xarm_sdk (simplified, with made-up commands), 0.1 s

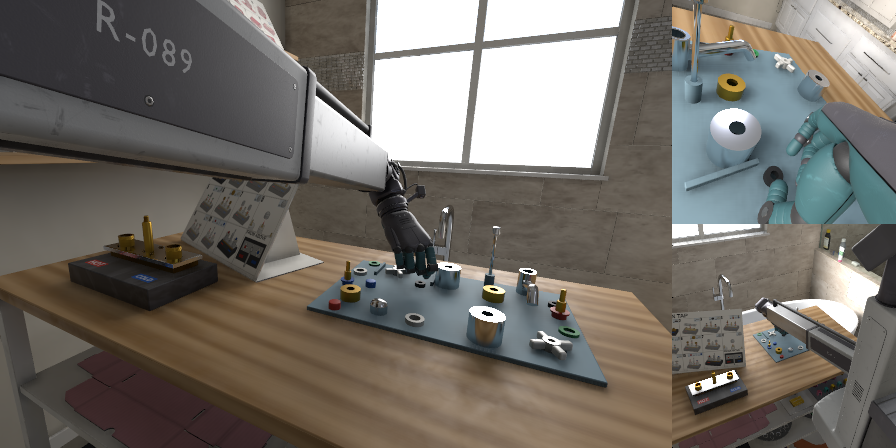R 788 31 29, 15 -13 -98, -68 -73 0, 13, tips 17 25 104, 17 70 105, 6 36 86, -9 31 79, -18 32 70. Base. Camera 172 -153 273, 83 52 -22, 54 -84 3
arm.set_servo_cartesian([787.7, 30.8, 28.7, -179.8, -11.5, -42.7])
arm.set_gripper_position(122)
arm.move_thumb(17.2, 25.0, 103.6)
arm.move_index(17.2, 70.5, 105.0)
arm.move_middle(6.0, 36.4, 86.4)
arm.move_ring(-8.7, 31.1, 78.5)
arm.move_little(-18.3, 31.8, 70.5)
base.move(0.0, 0.0, 0.0)

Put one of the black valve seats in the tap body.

arm.set_servo_cartesian([787.9, 30.8, 20.6, -179.8, -11.4, -42.7])
arm.set_gripper_position(121)
arm.move_thumb(17.0, 24.8, 103.6)
arm.move_index(16.7, 70.7, 105.0)
arm.move_middle(5.9, 36.4, 86.5)
arm.move_ring(-8.7, 30.9, 78.4)
arm.move_little(-18.0, 32.1, 71.1)
base.move(-0.1, -0.1, 0.0)
